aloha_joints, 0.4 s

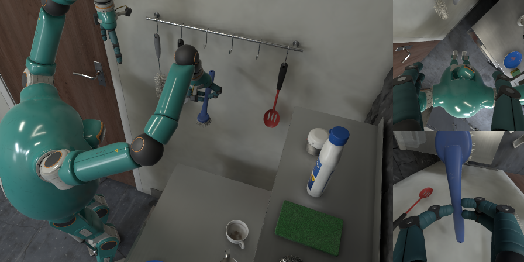R joints 117 60 -68 74 -79 97 77, 550 -189 479, 35 11 -93, -79 56 -23, 12, tips 0 -17 130, 12 11 130, -12 13 130. L joints 157 44 -93 66 -33 115 -27, 301 43 614, 0 0 -100, 0 -100 0, 126, tips 0 75 145, 12 -74 147, -12 -74 147. Torso joints 486. Camera 130 -1016 1336, 28 61 -74, 91 -42 0
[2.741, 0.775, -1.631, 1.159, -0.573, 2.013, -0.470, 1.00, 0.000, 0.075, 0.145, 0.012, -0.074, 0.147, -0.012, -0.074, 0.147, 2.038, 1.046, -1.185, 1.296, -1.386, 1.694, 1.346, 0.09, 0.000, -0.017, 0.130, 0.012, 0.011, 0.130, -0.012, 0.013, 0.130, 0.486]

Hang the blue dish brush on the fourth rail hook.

[2.741, 0.775, -1.631, 1.158, -0.573, 2.012, -0.470, 1.00, 0.000, 0.075, 0.145, 0.012, -0.074, 0.147, -0.012, -0.074, 0.147, 2.141, 0.966, -1.215, 1.153, -1.429, 1.750, 1.606, 0.00, 0.000, -0.009, 0.125, 0.012, 0.005, 0.127, -0.012, 0.005, 0.126, 0.486]
